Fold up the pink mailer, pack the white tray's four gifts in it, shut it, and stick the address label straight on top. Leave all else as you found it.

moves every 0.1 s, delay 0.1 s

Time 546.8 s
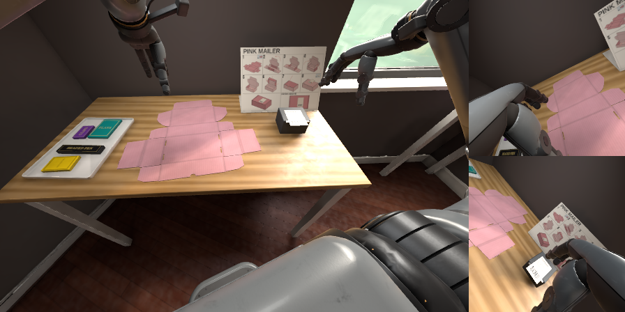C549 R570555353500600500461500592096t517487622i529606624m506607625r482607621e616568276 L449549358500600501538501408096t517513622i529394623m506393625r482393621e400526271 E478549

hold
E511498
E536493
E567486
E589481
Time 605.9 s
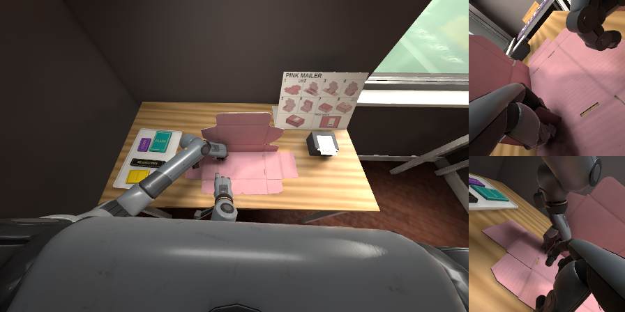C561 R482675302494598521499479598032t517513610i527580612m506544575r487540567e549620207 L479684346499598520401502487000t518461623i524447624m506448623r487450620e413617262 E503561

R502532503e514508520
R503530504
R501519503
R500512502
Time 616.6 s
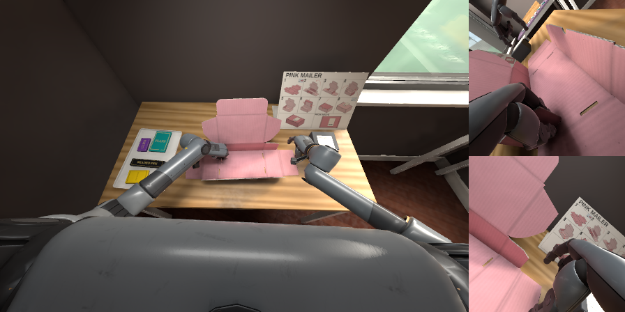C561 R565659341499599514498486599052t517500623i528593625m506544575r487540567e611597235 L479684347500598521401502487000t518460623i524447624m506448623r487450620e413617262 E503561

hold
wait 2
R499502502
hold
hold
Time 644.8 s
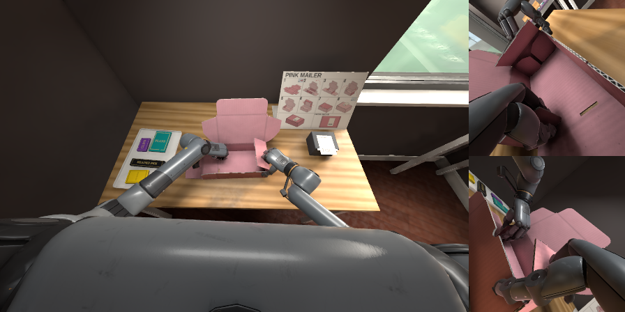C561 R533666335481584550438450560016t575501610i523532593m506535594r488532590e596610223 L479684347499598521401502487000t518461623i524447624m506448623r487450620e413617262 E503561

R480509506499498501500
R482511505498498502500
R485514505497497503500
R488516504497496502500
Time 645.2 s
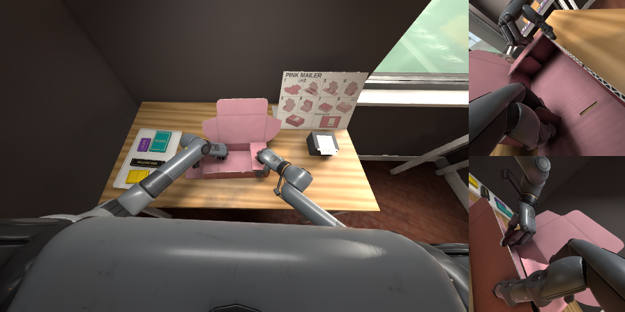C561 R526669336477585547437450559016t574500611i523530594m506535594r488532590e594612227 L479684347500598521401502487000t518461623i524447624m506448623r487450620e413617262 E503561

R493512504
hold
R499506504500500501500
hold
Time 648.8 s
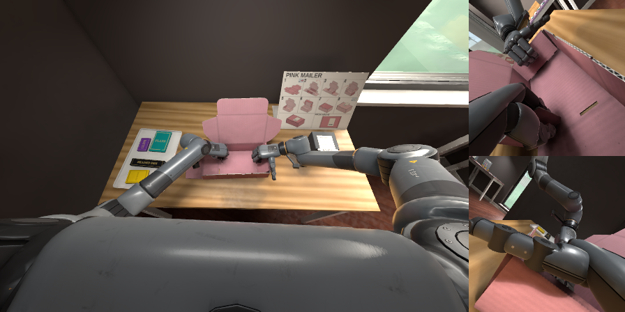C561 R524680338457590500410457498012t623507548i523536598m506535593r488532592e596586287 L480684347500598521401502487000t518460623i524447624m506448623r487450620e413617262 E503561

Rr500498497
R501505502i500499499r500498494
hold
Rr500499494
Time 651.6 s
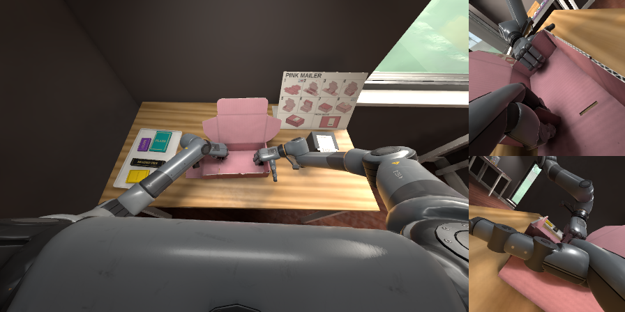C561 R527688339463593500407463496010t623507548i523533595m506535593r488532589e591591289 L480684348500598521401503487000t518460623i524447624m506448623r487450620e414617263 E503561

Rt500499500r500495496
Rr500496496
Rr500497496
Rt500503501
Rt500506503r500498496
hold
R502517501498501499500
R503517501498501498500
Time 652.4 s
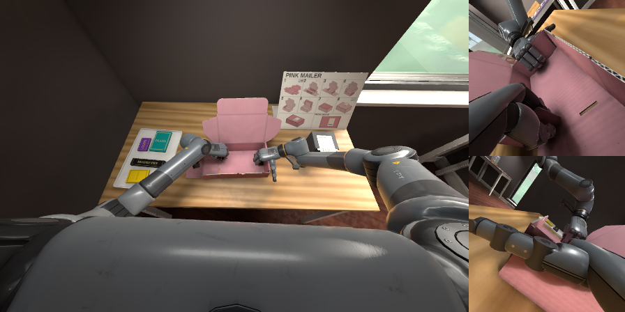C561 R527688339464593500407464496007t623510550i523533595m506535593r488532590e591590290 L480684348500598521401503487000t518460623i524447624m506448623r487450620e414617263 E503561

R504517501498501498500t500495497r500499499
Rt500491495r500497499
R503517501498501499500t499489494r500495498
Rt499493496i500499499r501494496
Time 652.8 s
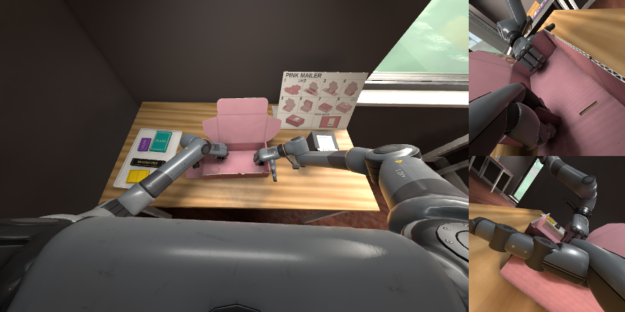C561 R528688339467595501406467496009t623508549i523533596m506535593r488534591e591589290 L480684348500598521401503487000t518460623i524447624m506448623r487450620e414617263 E503561

Rt500498498
R503517501497500501500t500502500i500498498r500494494
hold
hold
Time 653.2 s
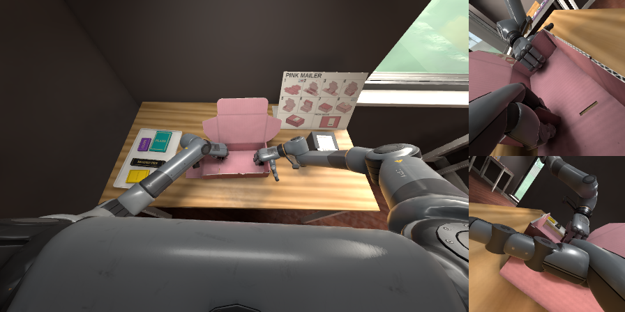C561 R528688339468595500405468496017t622500544i523533595m506535593r488533592e591589290 L480684348500598521401503487000t518460623i524447624m506448623r487450620e414617263 E503561

hold
R504518501498501499500t500501502i500500499r500498497
R505518501498501497500r500497495
R506518501497501496500t500500502i500499499r500496493
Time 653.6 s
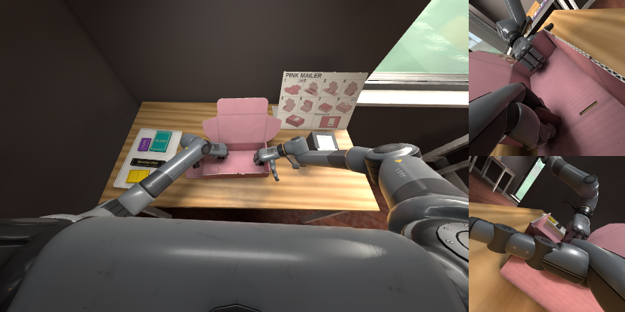C561 R528689339469595501405469495017t622501545i523533596m506535593r488534592e591589290 L480684348500598521401503487000t518460623i524447624m506448623r487450620e414617263 E503561

Ri500498498r500494491
R505517501498501499500i500496498m500499500
Rt500501499
hold
Ri500500499r500498498
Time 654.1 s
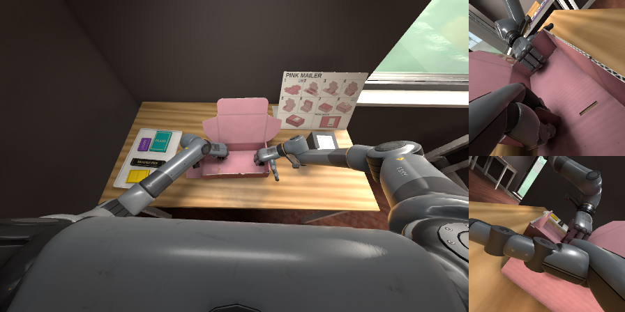C561 R529689339472596500404473496016t622501546i523532596m506534594r488534591e592587291 L480684348500598521401503487000t518460623i524447624m506448623r487450620e414617263 E503561

Ri500500498m500501500r500497497
Rr500495495
R504515501498501501500i500499497r500494494
R504511500497502504500i500498497
R505507500497502506500i500497497r500494493
R505503500497502507500
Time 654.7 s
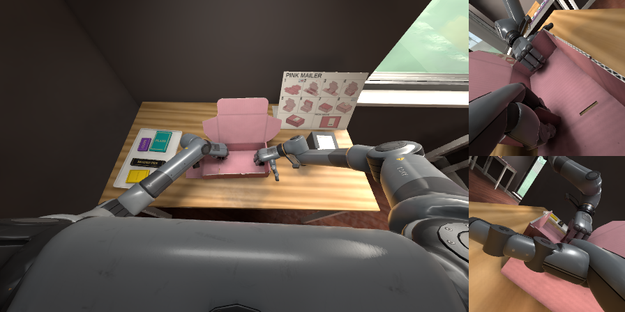C561 R529689339471596500404471496016t622501545i523533594m506535594r488533592e592588290 L480684347500598521401503487000t518460623i524447624m506448623r487450620e414617263 E503561

R506500500498502508500i500500501r500499498
R506498500498502508500i500502504 L497521497
R506498500499502506500i500503505r500500497
R504501501r500498494 L497521497
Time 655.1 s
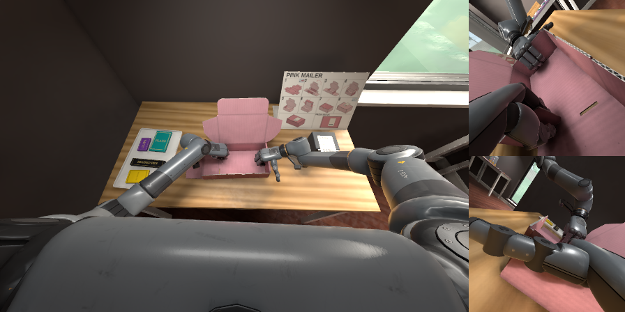C561 R529687337464593498407464498016t622501545i523533596m506535594r488534592e593589288 L480684347500598521401503487000t518460623i524447624m506448623r487450620e414617262 E503561

R503504501m500499500r500495491
R503507502499501500500i500499498m500498499r500494490
R504508502499501499500i500498497m500498499
R504508502m500499500 L496521497
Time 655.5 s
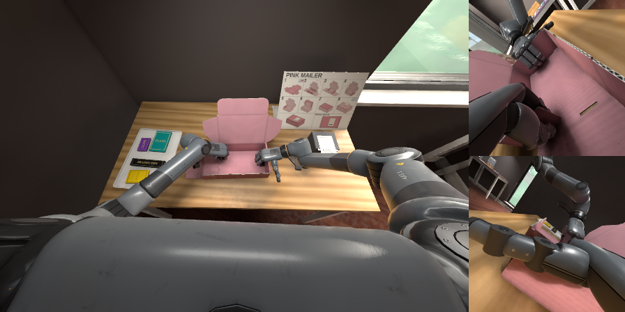C561 R529687337462592498408462498016t622501545i523534598m506535594r488535591e592590288 L480684347500598521401502487000t518460623i524447624m506448623r487450620e414617262 E503561

Rr500494492
Ri500499498m500500499r500494493
Ri500498497m500501499r500494494
Ri500498496
R504511502r500494495
R505514502
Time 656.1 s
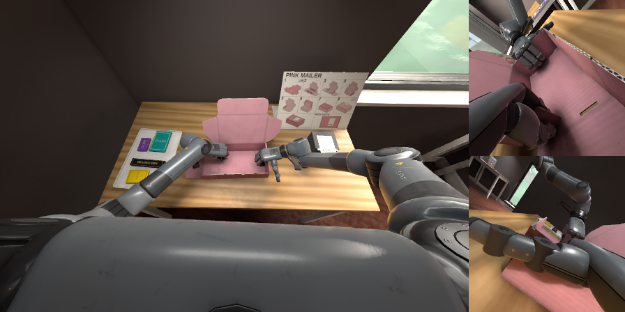C561 R529687337462593498407462498016t622502545i523533595m506535593r488534591e592590288 L480684347500598521401503487000t518460623i524447624m506448623r487450620e414617262 E503561

R505515501
R505517501
hold
R505517501
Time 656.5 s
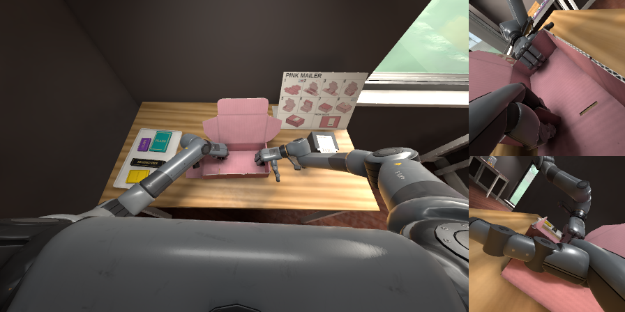C561 R529688338462593499407462498016t622502545i523533594m506535593r488534591e592591289 L480684347500598521401503487000t518460622i524447624m506448623r487450620e414617263 E503561

R505518501498501500500
hold
hold
L497522497
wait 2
R505518501498501500500
R506518501498501499500
R507518501498501497500
R508518501498501496500i500499501r500498498
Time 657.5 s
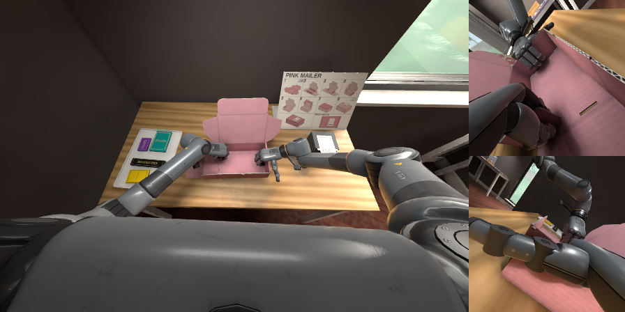C561 R529688338463593499407463498016t622502545i523533594m506535593r488534592e592590289 L480684348500598521401503487000t518460622i524447624m506448623r487450620e414617263 E503561

R508518501498501497500r500496495
Ri500498501m500499501r500494493
Ri500497499m500498500r500494493
Ri500496497m500497500
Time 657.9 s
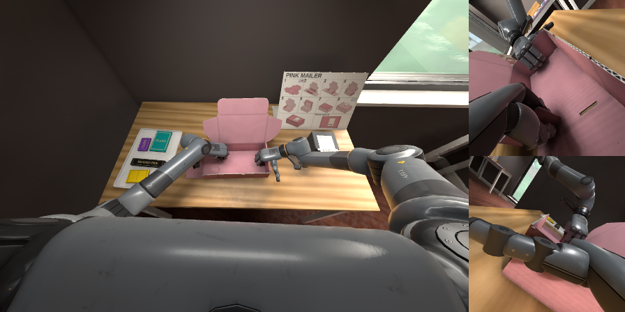C561 R530688338467594499406467498017t622502545i523534597m506536594r488535593e593589289 L480684348500598521401503487000t518460622i524447624m506448623r487450620e414617263 E503561

Ri500495495m500496499
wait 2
R508518501498501499500
R509518501498501497500
R510519501498501496500i500500498m500501498r500497497
R511519501498501496500i500500497m500502497r500495495
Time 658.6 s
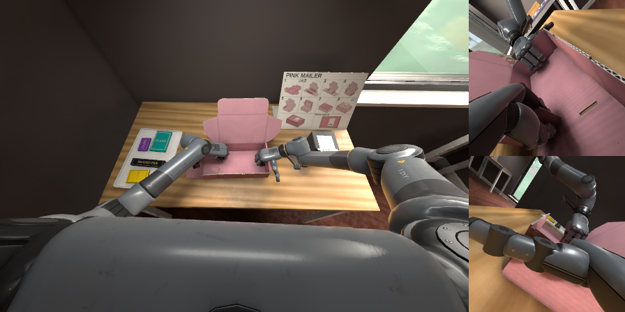C561 R530688338469595499405469498015t622502545i523532597m506534596r488535592e593589289 L480684348500598521401503487000t518460622i524446624m506448623r487450620e414617263 E503561

R511518501498501497500i500500496r500494494
Ri500498494m500500496r500493495
R510518501i500495493m500498496
Ri500494493m500496496
hold
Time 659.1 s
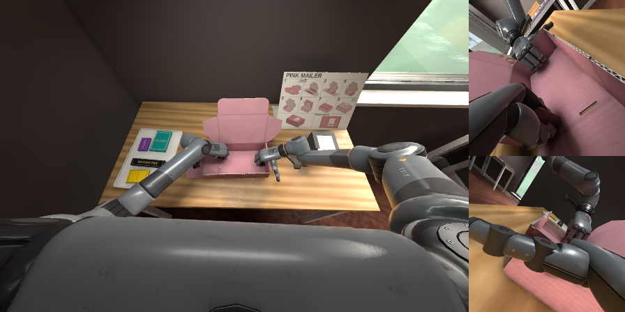C561 R530689338472596499404472497017t622502545i523535596m506536593r488535593e593587290 L480684347500598521401503487000t518460622i524446624m506447623r487450620e414617263 E503561

hold
Ri500497499m500498501r500495495
R511518501498502499500i500495499m500497502r500494493
R512519501498501498500i500494498m500496501
R513519501498501497500i500494497
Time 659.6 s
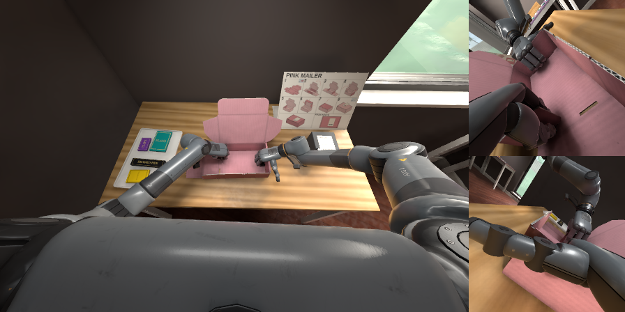C561 R530689338473596500404473497016t622502545i523534597m506535595r488535593e593587290 L480684347500598521401503487000t518460622i524446624m506447623r487450620e414617263 E503561

R514519501498502496500i500493494m500497497
R515518501498502497500i500493491m500497495
R515518501
Ri500499496m500500497r500495497 L497522497
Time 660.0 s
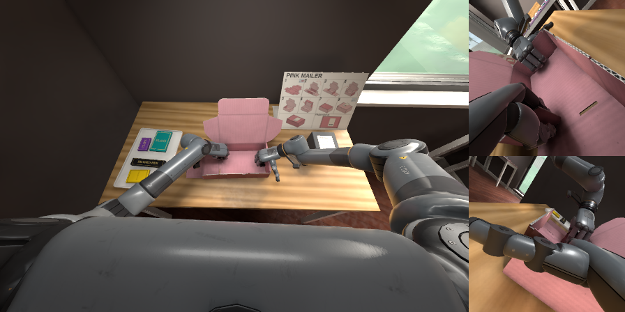C561 R531689338477597499403477497016t622501545i523533598m506534596r488535592e594586291 L481684347501598521401503487000t518460622i524446624m506447623r487449620e415617263 E503561

R516518501m500501496r500494496
Ri500499495
Rt500500501i500497494m500499495r501493496
Rt500501502i500495492m500497496
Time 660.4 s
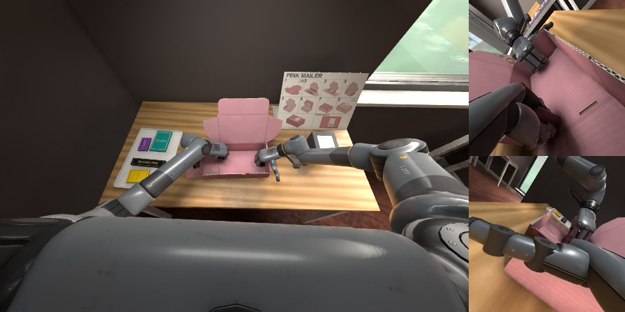C561 R531689338478598499403478496018t622501545i523535597m506536594r488536593e594586291 L481684347500598521401503487000t518460622i524446624m506447623r487449620e415617263 E503561

R513516501498503502500i500493491m500495496
R511512501498503505500
R510509501497503508500t500502500i500497499m500498500r500496496
R508505501497503509500t501502499i500497498m500498501r500495493
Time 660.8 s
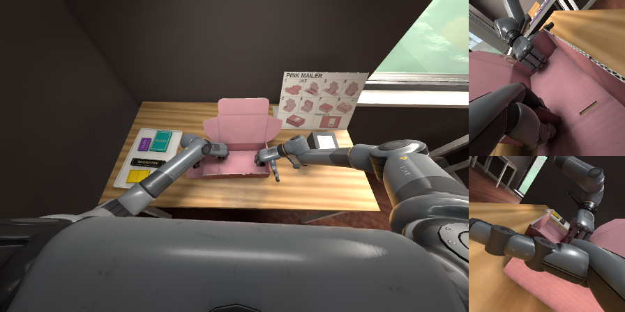C561 R530689338475597499403475497016t622502547i523533596m506535593r488534593e594586290 L481684347500598521401503487000t518460622i524446624m506447623r487449620e415617263 E503561

R507502501498503510500t501502498i500496497r500495491
R505499502498502511500t500501499m500499501r500494490
R504499503499502510500t500500501i500497497m500501500
R503501503i500499497r500495490 L496521497
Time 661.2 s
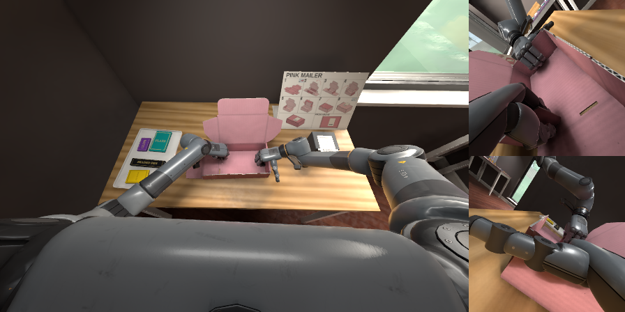C561 R529688337466594498406466498012t623504545i523531595m506534594r488533591e593589288 L480684347500598521401503487000t518460622i524446624m506447623r487450620e414617262 E503561

R504503503
R505507503500502501500
R505508503500502500500i500503503r500500501
R506508502i500505505
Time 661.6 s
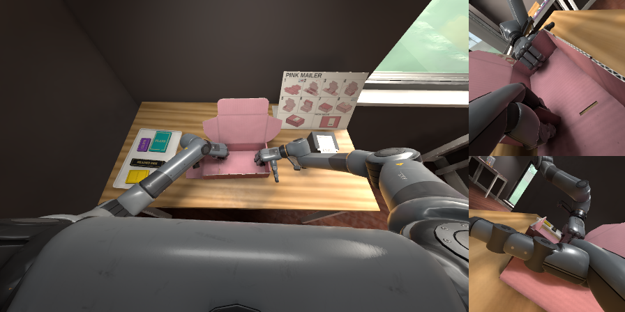C561 R528687337462593498407462499012t623504547i523530593m506535594r488532589e592590287 L480684347500598521401503487000t518460622i524446624m506447623r487450620e414617262 E503561

Ri500504505
R504508502i500500501r500498500
Ri500498498r500497498
R504509502r500497497
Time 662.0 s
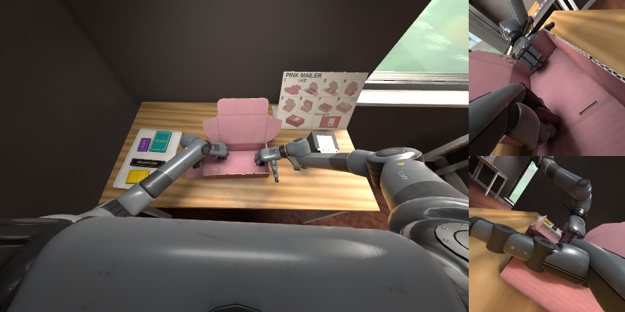C561 R529688338464593499407464499014t623504547i523534597m506535594r488533592e593590288 L480684347500598521401503487000t518460622i524446624m506447623r487450620e414617262 E503561

R504511502r500497495
R504514501r500497494
R504515501r500497492
R505516501
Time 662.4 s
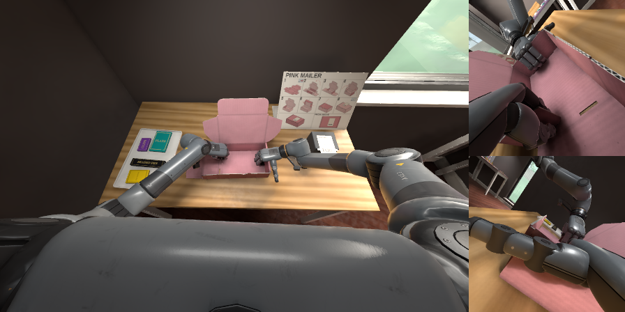C561 R528688338464593500407464499013t623504547i523533595m506535594r488532591e592590288 L480684347500598521401503487000t518460622i524446624m506447623r487450620e414617263 E503561

R505517501r500496492
Rr500496492
Rr500495492 L496522498
Rr500495491
hold
hold
Rr500494492
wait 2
R505518501
R506518501497501500500
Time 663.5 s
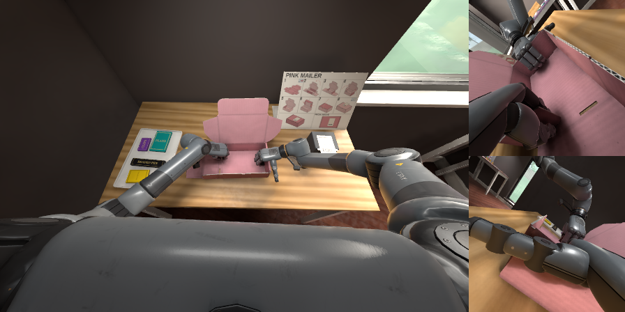C561 R528688339464593500407464499013t623504547i523533595m506535594r488532590e592591289 L480684348500598521401503487000t518460622i524446624m506447623r487449620e414617263 E503561

R507518501497501498500
R508518501498501498500
R508518501498501499500
Rr500494492
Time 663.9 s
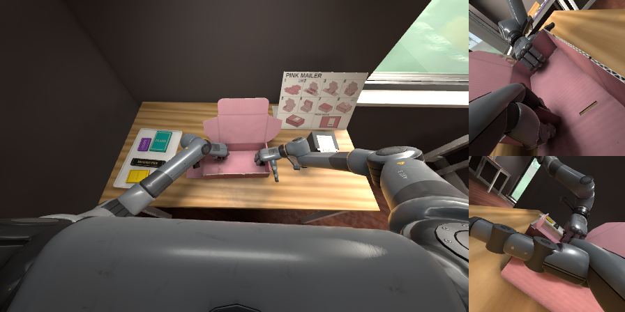C561 R529688338467594500406467498013t623504547i523533595m506535594r488533591e593590289 L480684348500598521401503487000t518460622i524446624m506447623r487449620e414617263 E503561

R507517501497501500500
Rr500494493
hold
Rr500494494
Rr500494495
hold
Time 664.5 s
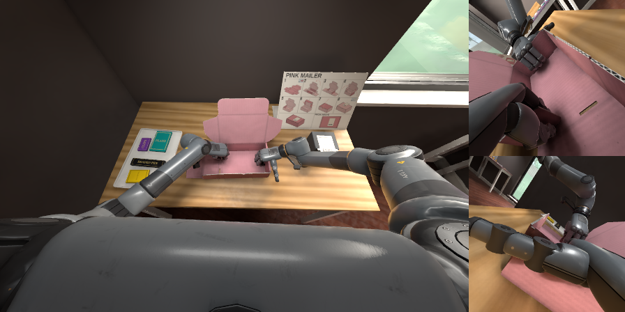C561 R529688338468595500405468498013t623504547i523533595m506535594r488534591e593589289 L480684348500598521401503487000t518460622i524446624m506447623r487449620e414617263 E503561

R507518501498502499500
R508519501498502498500r501493496
R509519501497501497500r501493496
R509518501497501497500i500499499
R509518501m500500499
